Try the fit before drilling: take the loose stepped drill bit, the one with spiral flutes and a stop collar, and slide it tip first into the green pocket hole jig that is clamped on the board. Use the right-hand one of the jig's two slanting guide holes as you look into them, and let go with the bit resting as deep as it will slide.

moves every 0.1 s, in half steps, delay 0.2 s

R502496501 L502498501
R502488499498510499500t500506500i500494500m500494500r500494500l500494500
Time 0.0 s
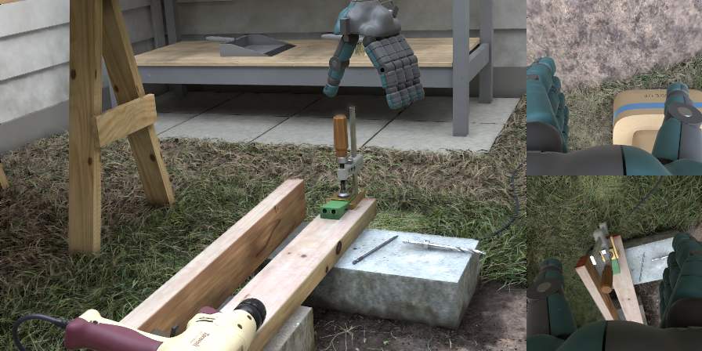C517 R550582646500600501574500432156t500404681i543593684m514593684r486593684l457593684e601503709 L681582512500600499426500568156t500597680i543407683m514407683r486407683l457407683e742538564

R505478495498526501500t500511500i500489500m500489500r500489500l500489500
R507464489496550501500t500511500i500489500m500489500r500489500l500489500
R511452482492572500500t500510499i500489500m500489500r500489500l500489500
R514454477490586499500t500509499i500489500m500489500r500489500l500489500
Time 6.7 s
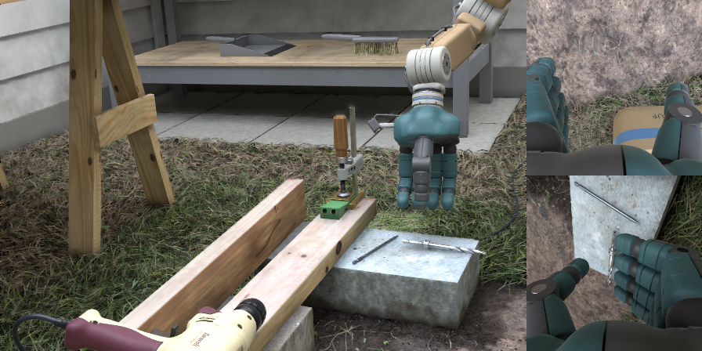C517 R570629603486589457527545585036t500447680i543509675m514509675r486509675l457509675e624556699 L681615512500600500426500567156t500597680i543407683m514407683r486407683l457407683e744572561

Ri500490496m500490496r500490496l500490496
Ri500490496m500490496r500490496l500490496
hold
R500500500
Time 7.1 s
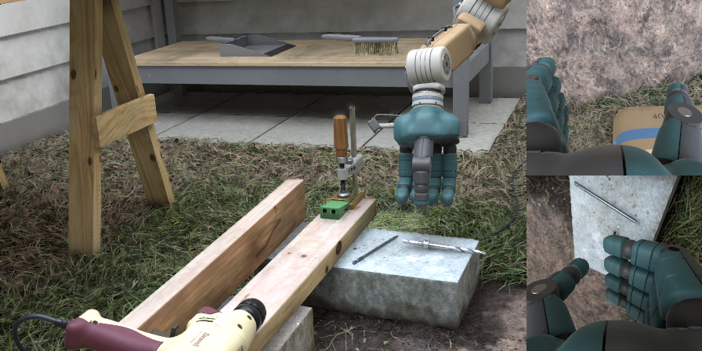C517 R570629603486589457527545585022t500447680i543495669m514495669r486495669l457495669e624556699 L681615512500600500426500567156t500597680i543407683m514407683r486407683l457407683e744572561

R501516496500504500500
R500532492500508500500
R501544490500512500500
R499548489500512500500
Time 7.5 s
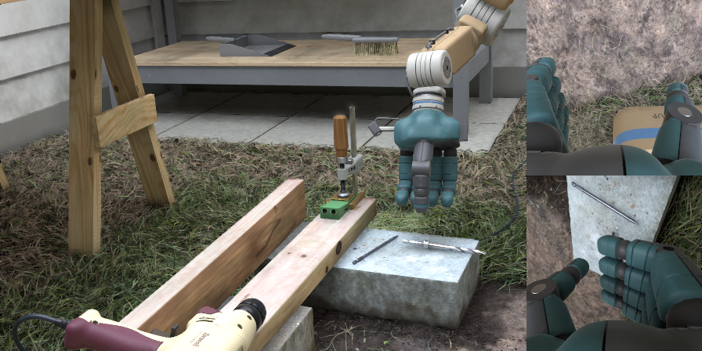C517 R570632602486589457529545585017t500447680i543490666m514490666r486490666l457490666e625557698 L681615512500600500426500567156t500597680i543407683m514407683r486407683l457407683e744572561

R499548489499512502500
R501544490499512502500
R502532494500510500500
R501518496
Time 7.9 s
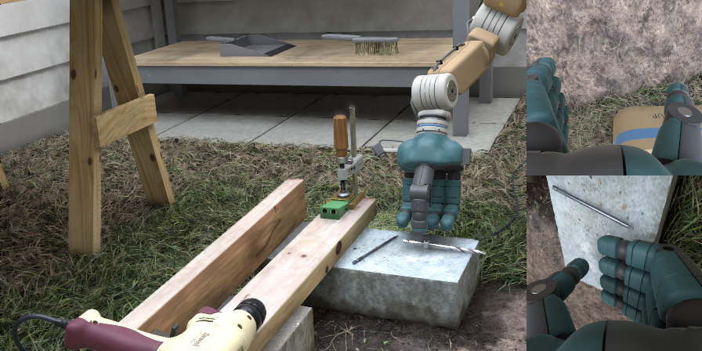C517 R569643600482589458536546582017t500447680i543490666m514490666r486490666l457490666e630562690 L681615512500600500426500567156t500597680i543407683m514407683r486407683l457407683e744572561

hold
hold
hold
hold
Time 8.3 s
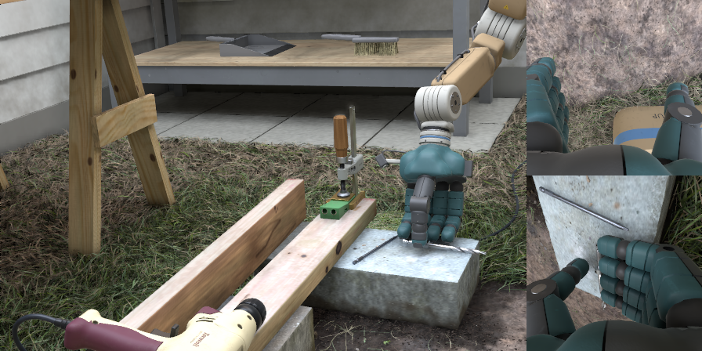C517 R569647599481589459538546580017t500447680i543490666m514490666r486490666l457490666e632564687 L681615512500600500426500567156t500597680i543407683m514407683r486407683l457407683e744572561

R500498500
R498498501
hold
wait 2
R502498501
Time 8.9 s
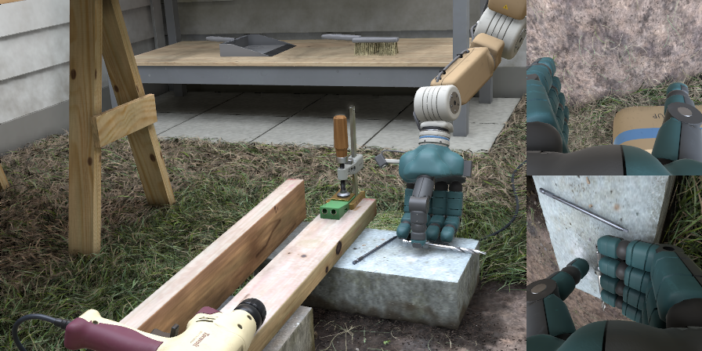C517 R569647599481589459538546580017t500447680i543490666m514490666r486490666l457490666e632564687 L681615512500600500426500567156t500597680i543407683m514407683r486407683l457407683e744572561

R503500497
R503504495
R503504495
R505504497
R503502497
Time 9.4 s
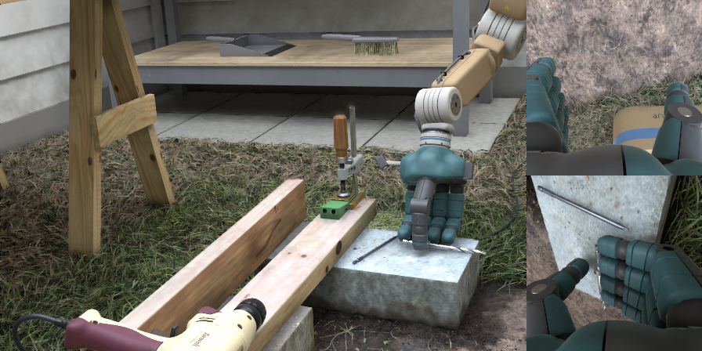C517 R570649599481589459538545580017t500447680i543490666m514490666r486490666l457490666e633565686 L681615512500600500426500567156t500597680i543407683m514407683r486407683l457407683e744572561

R501502498
R500502500
R500502500
R500496500
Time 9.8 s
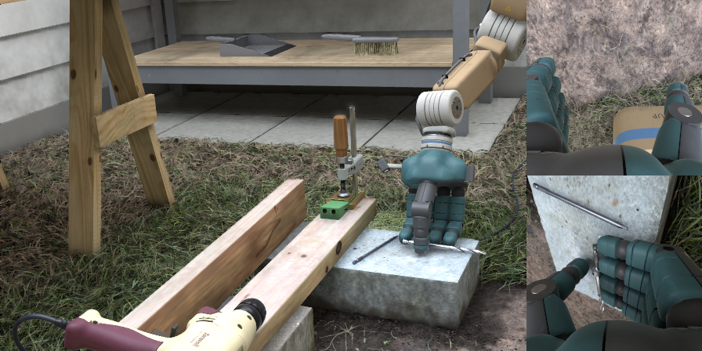C517 R570650598481589459538545580017t500447680i543490666m514490666r486490666l457490666e633565685 L681615512500600500426500567156t500597680i543407683m514407683r486407683l457407683e744572561

hold
R500496500
hold
hold
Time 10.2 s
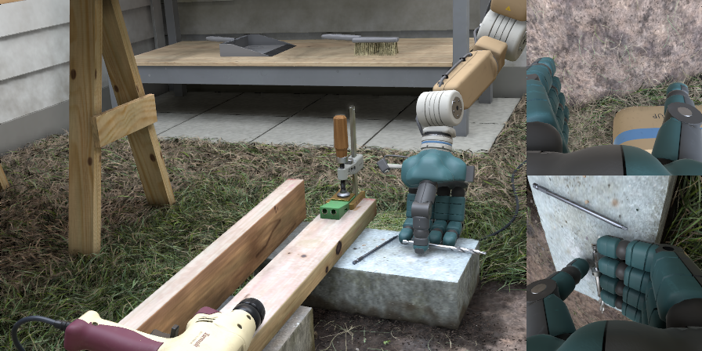C517 R570650598481589459538545580016t500447680i543489666m514489666r486489666l457489666e633565685 L681615512500600500426500567156t500597680i543407683m514407683r486407683l457407683e744572561

hold
R498496501
hold
R498498501
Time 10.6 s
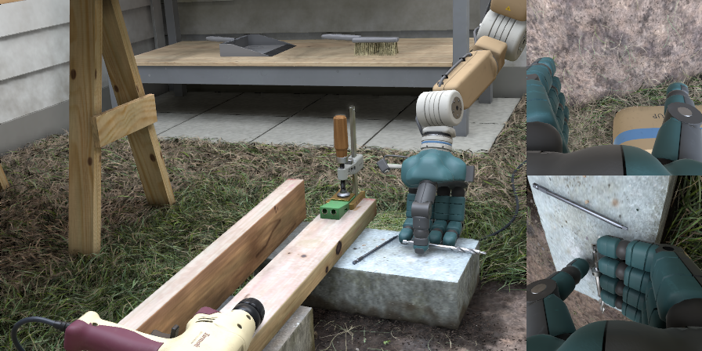C517 R570650598481589459538545580016t500447680i543489666m514489666r486489666l457489666e633565685 L681615512500600500426500567156t500597680i543407683m514407683r486407683l457407683e744572561

R499502502
hold
Ri500501500m500501500r500501500l500501500
R500500500500502500500
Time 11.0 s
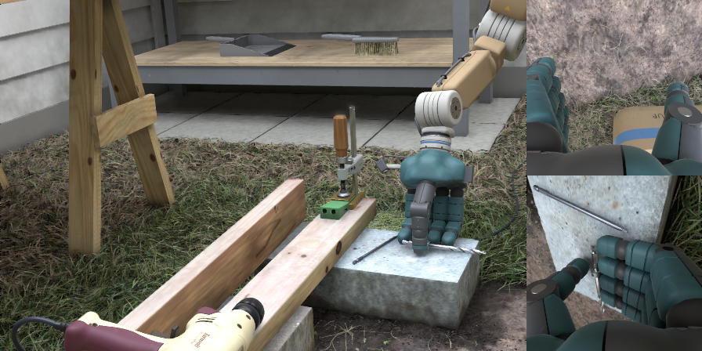C517 R569650598480589459538546580016t500447680i543489666m514489666r486489666l457489666e633565685 L681615512500600500426500567156t500597680i543407683m514407683r486407683l457407683e744572561

Ri500502501m500502501r500502501l500502501
hold
Rt500512500i500503502m500503502r500503502l500503502
hold
Rt500512500i500502503m500502503r500502503l500502503
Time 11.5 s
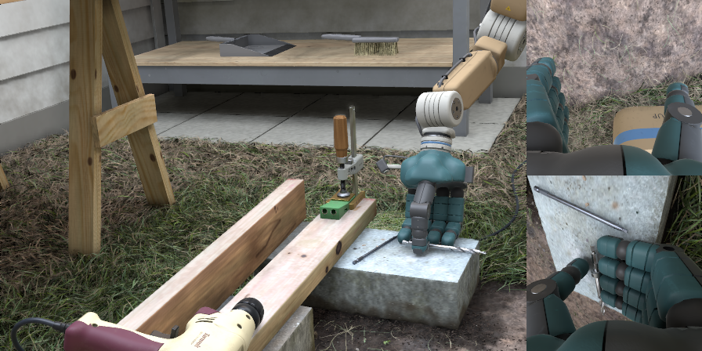C517 R569650598480589459539546580017t500447680i543489666m514489666r486489666l457490666e633565685 L681615512500600500426500567156t500597680i543407683m514407683r486407683l457407683e744572561

Rt500512500
Rt500512500i500500502m500500502r500500502l500500502
Rt500513499i500499500m500499500r500499500l500499500
Rt500514498i500498499m500498499r500498499l500498499
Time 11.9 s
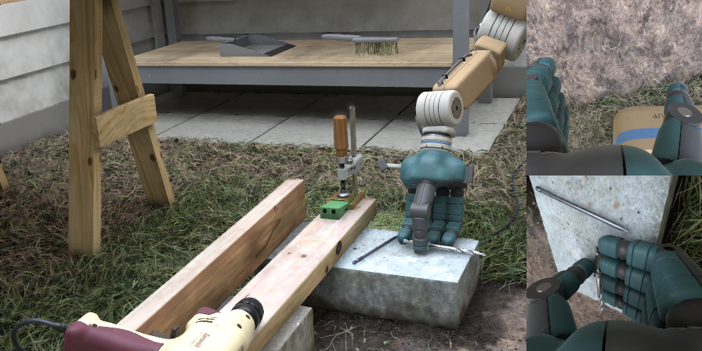C517 R569650598480589459539546580008t500456681i543491667m514491667r486491667l457491667e633565685 L681615512500600500426500567156t500597680i543407683m514407683r486407683l457407683e744572561

Rt500516497i500497497m500497497r500497497l500497497
Ri500497496m500497496r500497496l500497496
Ri500497496m500497496r500497496l500497496
hold
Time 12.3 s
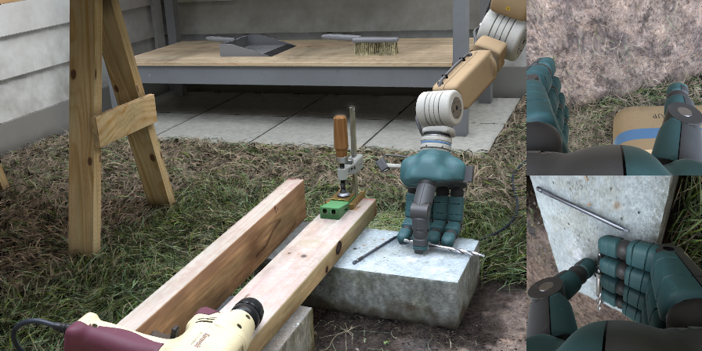C517 R569650598480589458539546580006t500458681i543490667m514490667r486490667l457490667e633565685 L681615512500600500426500567156t500597680i543407683m514407683r486407683l457407683e744572561

hold
hold
R503500505
R503498505
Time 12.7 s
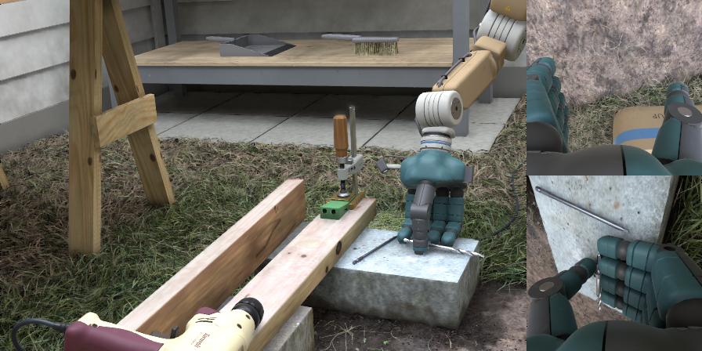C517 R569650598480589458539546580005t500459681i543490665m514490665r486490665l457490665e633565685 L681615512500600500426500567156t500597680i543407683m514407683r486407683l457407683e744572561

R501496502
R501494502
R501492502
R500488500
R501482498
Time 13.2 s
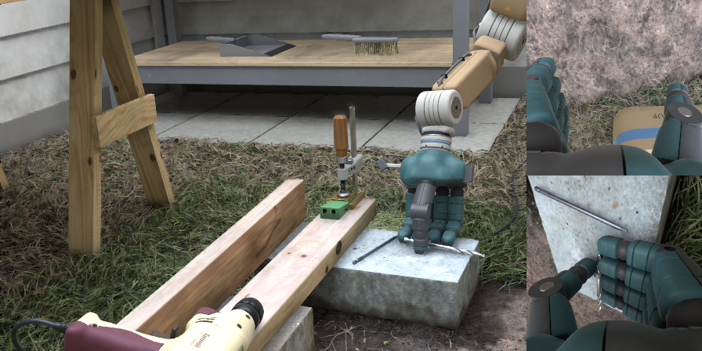C517 R569650599480589459539546580005t500459681i543490665m514490665r486490665l457490665e633565685 L681615512500600500426500567156t500597680i543407683m514407683r486407683l457407683e744572561

R501478498
hold
R500492500
hold
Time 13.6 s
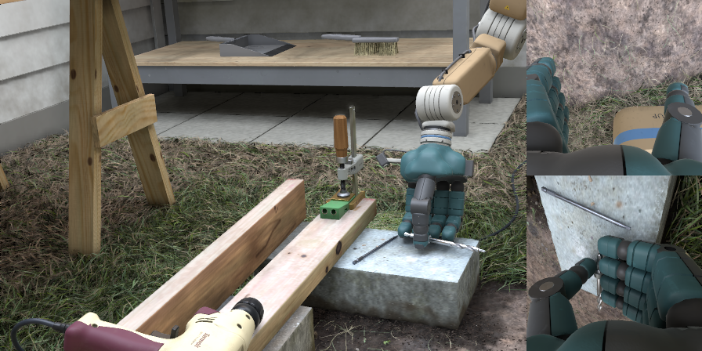C517 R569647598480589459539546580005t500459681i543490665m514490665r486490665l457490665e633565686 L681615512500600500426500567156t500597680i543407683m514407683r486407683l457407683e744572561

hold
R494478498502496501500
R486460492505490503500
R464446480511480507500
R444442469516470508500
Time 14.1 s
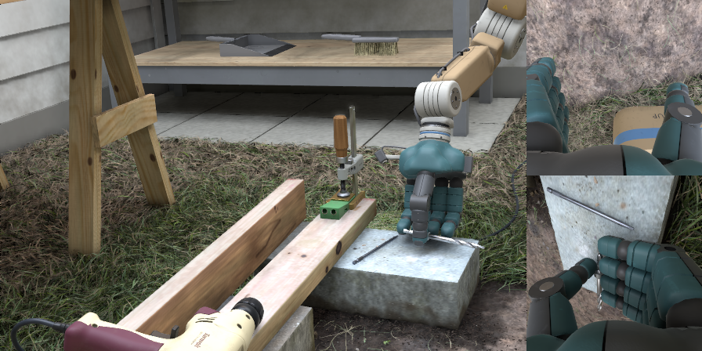C517 R568644598481589460537545581005t500459681i543490665m514490665r486490665l457490665e632564687 L681615512500600500426500567156t500597680i543407683m514407683r486407683l457407683e744572561

R433440464520464511500i500499501m500499501r500499501l500499501
R433440464522462512500i500498501m500498501r500498501l500498501
R433440464522462512500i500496500m500496500r500496500l500496500
R433442464522462512500t500511497
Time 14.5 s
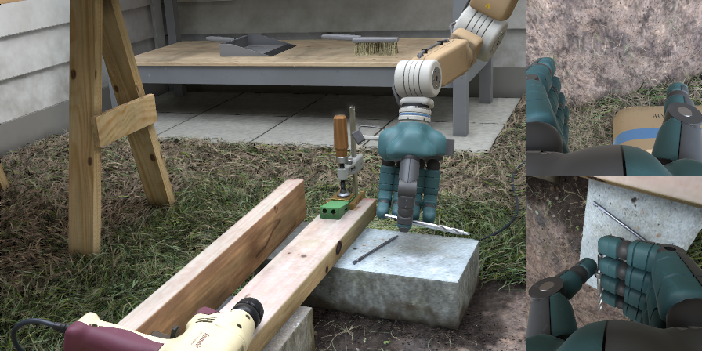C517 R557632592482593467514536592006t500460681i543491666m514491666r486491666l457491666e618563682 L681615512500600500426500568156t500597680i543407683m514407683r486407683l457407683e744572561

R430456475523458514500t500510498i500495498m500495498r500495498l500495498
R423470486527450515500i500494496m500494496r500494496l500494496
R422486496530446518500
R421494500532444521500
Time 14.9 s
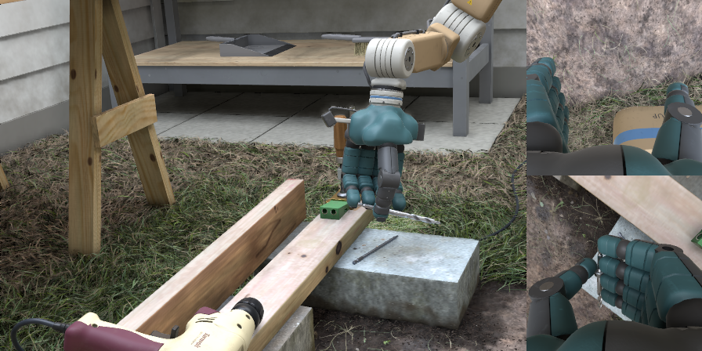C517 R541623586483596478481519596005t500459681i543490668m514490668r486490668l457490668e602560669 L681615512500600499426500568156t500597680i543407683m514407683r486407683l457407683e744572561

R424498505532444519500
R424498505532442519500
R424498505532442521500
R428498506530446520500
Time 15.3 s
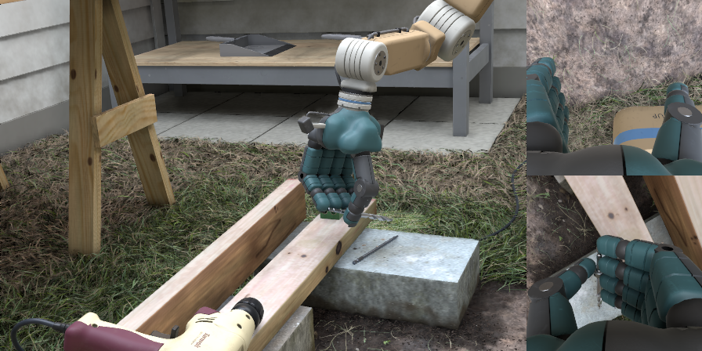C517 R524622586477597492441492581006t500458682i543489667m514489667r486489667l457489667e593556656 L681615512500600499426500567156t500597680i543407683m514407683r486407683l457407683e744572561

R443498506525456517500
R458498503519468513500
R479498501510482509500
hold
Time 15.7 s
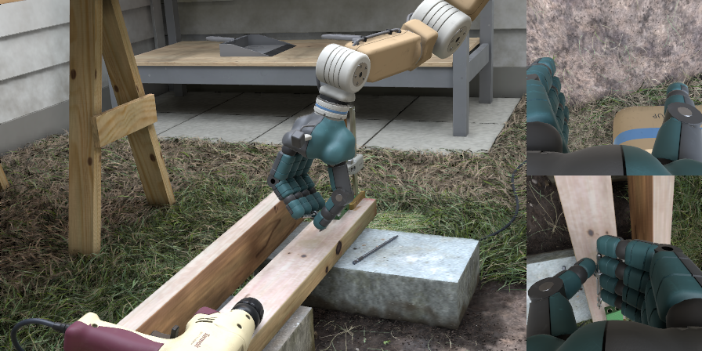C517 R509623587467594502419471550006t500458682i543489667m514489667r486489667l457489667e588552646 L681615512500600499426500567156t500597680i543407683m514407683r486407683l457407683e744572561

hold
hold
hold
hold
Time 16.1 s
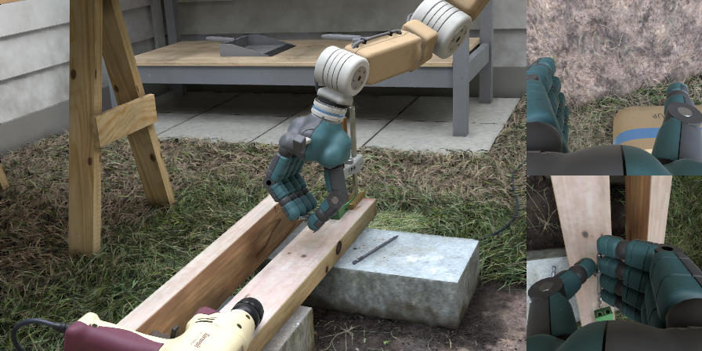C517 R507623587464593502417467545006t500458682i543489667m514489667r486489667l457489667e588552644 L681615512500600500426500567156t500597680i543407683m514407683r486407683l457407683e744572561

hold
R504494501
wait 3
R504502507503498497500
R509506515507498496500
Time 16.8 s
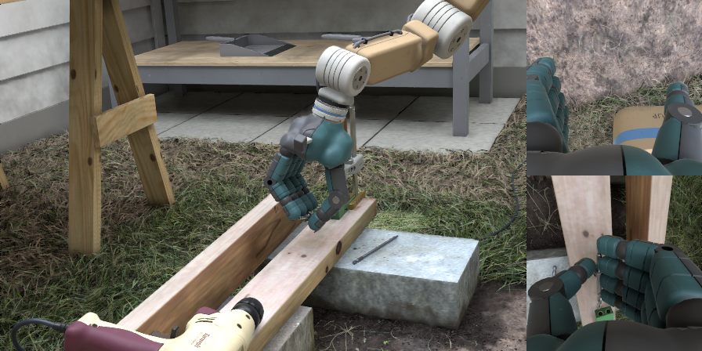C517 R508623587464593502417467545006t500458682i543489667m514489667r486489667l457489667e588553645 L681615512500600500426500567156t500597680i543407683m514407683r486407683l457407683e744572561

R507502512505498497500
hold
hold
hold
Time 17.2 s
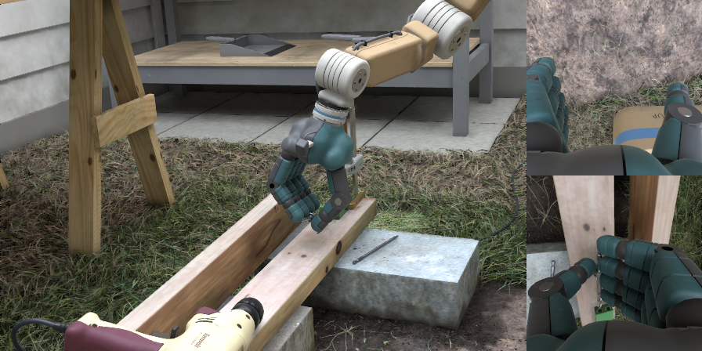C517 R509624589466594505416468543006t500458682i543489667m514489667r486489667l457489667e588553645 L681615512500600500426500567156t500597680i543407683m514407683r486407683l457407683e744572561

R501496502
R503498505502500501500
R504498507
R506498508
R506498510
R506498510
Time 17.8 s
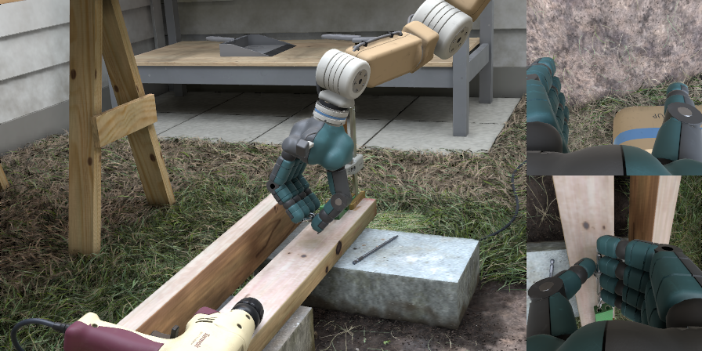C517 R509625590466594505416467543006t500458682i543489667m514489667r486489667l457489667e589553645 L681615512500600500426500567156t500597680i543407683m514407683r486407683l457407683e744572561

R504496507
R504496507
R506498510
R506498510
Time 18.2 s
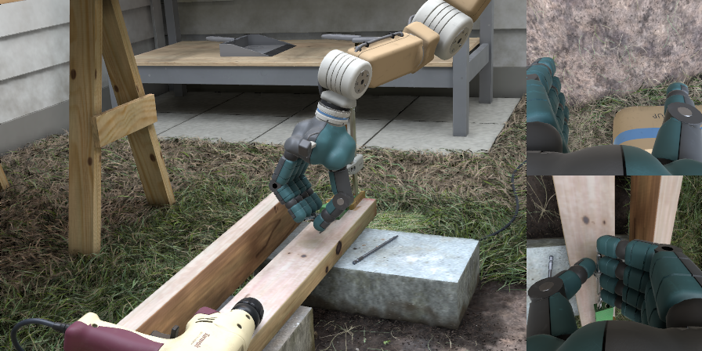C517 R510625592466594505416467543006t500458682i543489667m514489667r486489667l457489667e589554647 L681615512500600500426500567156t500597680i543407683m514407683r486407683l457407683e744572561

R504498509
R504496507
R504496507
hold
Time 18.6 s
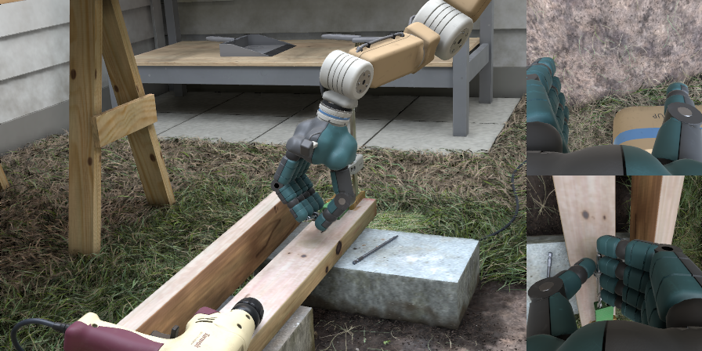C517 R511626594466594505416467543006t500458682i543489667m514489667r486489667l457489667e590554649 L681615512500600500426500567156t500597680i543407683m514407683r486407683l457407683e744572561

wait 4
R500494500
hold
hold
hold
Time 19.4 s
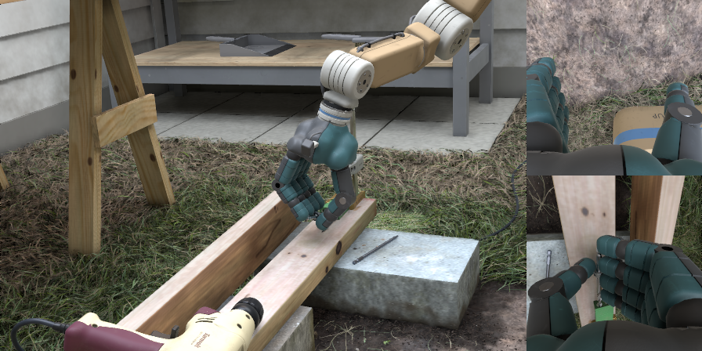C517 R511626594466594505416467543006t500458682i543489667m514489667r486489667l457489667e590554650 L681615512500600500426500567156t500597680i543407683m514407683r486407683l457407683e744572561

R507498512
R514502524500498500500
R516506533
R516506533
R517506531
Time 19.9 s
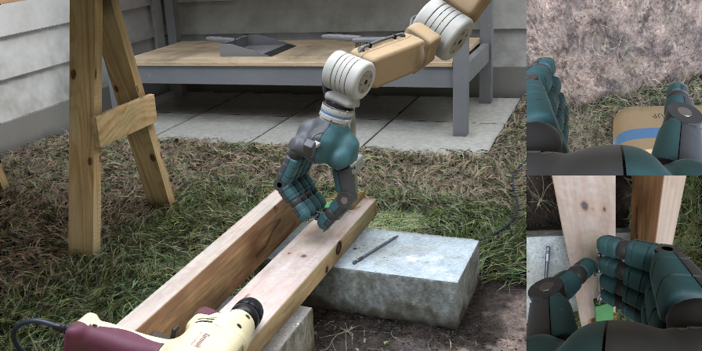C517 R513627597466594505416467542006t500457682i543489667m514489667r486489667l457489667e591555653 L681615512500600500426500568156t500597680i543407683m514407683r486407683l457407683e744572561

R515504529
R511502521
R507498512
R502496507
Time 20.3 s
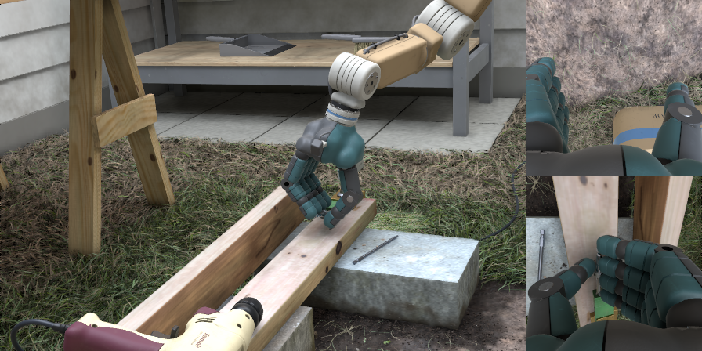C517 R516629604466594505415467542006t500457682i543489667m514489667r486489667l457489667e594556661 L681615512500600500426500567156t500597680i543407683m514407683r486407683l457407683e744572561

Ri500501499m500501499r500501499l500501499
R503496505i500503499m500503499r500503499l500503499
Ri500504500m500504500r500504500l500504500
R501496504t500508499i500501500m500501500r500501500l500501500
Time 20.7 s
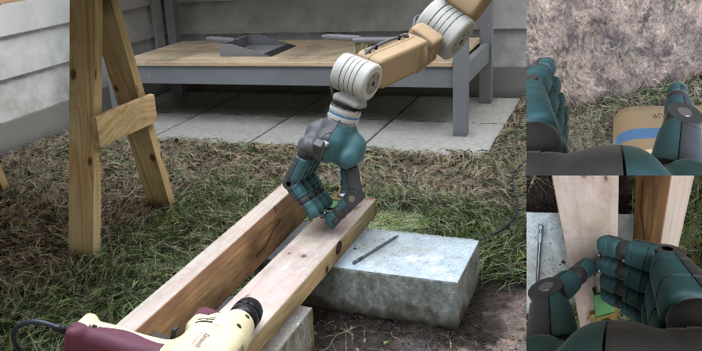C517 R516629605466594504415467542006t500458682i543489667m514489667r486489667l457489667e594556662 L681615512500600500426500567156t500597680i543407683m514407683r486407683l457407683e744572561

Rt500501500i500498500m500498500r500498500l500498500
Rt500497500
Rt500497500i500499500m500499500r500499500l500499500
Rt500497500i500501500m500501500r500501500l500501500
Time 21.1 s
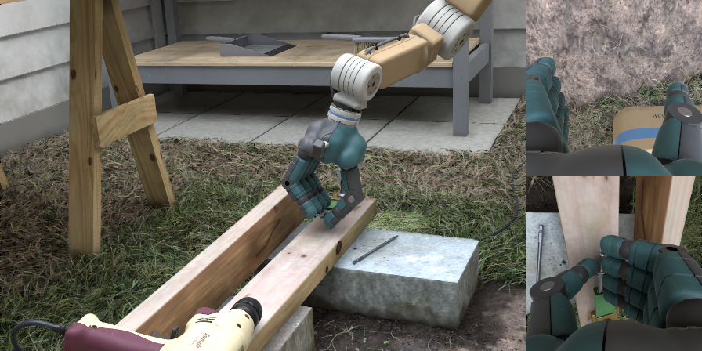C517 R517629605466594505415467542007t500460681i543493667m514493667r486493667l457493667e594556662 L681615512500600500426500568156t500597680i543407683m514407683r486407683l457407683e744572561

Rt500497499i500502500m500502500r500502500l500502500
Rt500494499i500511504m500511504r500511504l500511504
Rt500490499i500525511m500525511r500525511l500525511
Rt500488500i500533513m500533513r500533513l500533513
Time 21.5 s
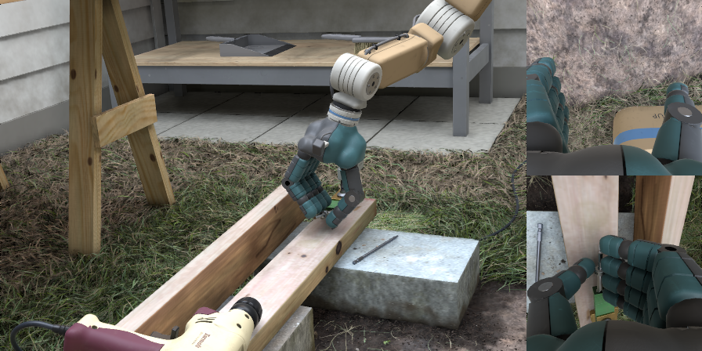C517 R517629606466594505415467542011t500456682i543493667m514493667r486493667l457493667e594556662 L681615512500600500426500568156t500597680i543407683m514407683r486407683l457407683e744572561

Rt500492499i500536510m500536510r500536510l500536510
Rt500497500i500525506m500525506r500525506l500525506
Rt500501500i500518503m500518503r500518503l500518503
R502494501t500504500
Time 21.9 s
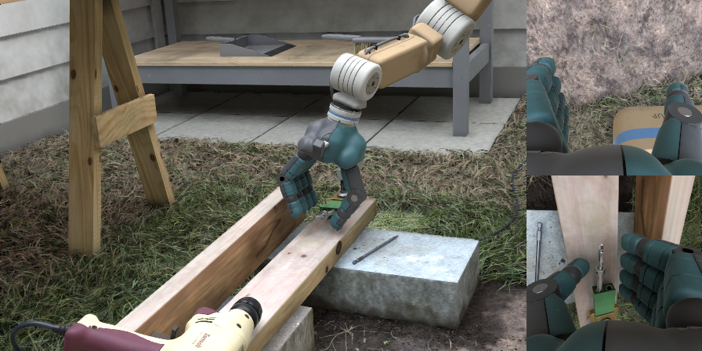C517 R517629606466594505415467542053t500446681i543525680m514525680r486525680l457525680e594556662 L681615512500600500426500568156t500597680i543407683m514407683r486407683l457407683e744572561

R502484501t500505500i500506501m500506501r500506501l500506501
R504472499t500505499
R505460495t500505500
R507450489i500501500m500501500r500501500l500501500
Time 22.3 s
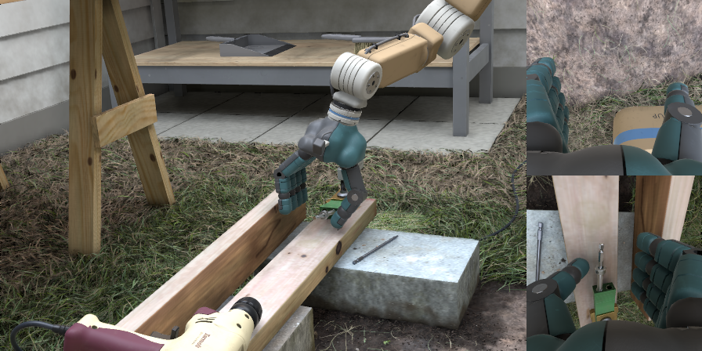C517 R517629606466594505415467542069t500448681i543542683m514542683r486542683l457542683e594556663 L681615512500600500426500567156t500597680i543407683m514407683r486407683l457407683e744572561

R507440483
R506432479
R505436481
R505444483
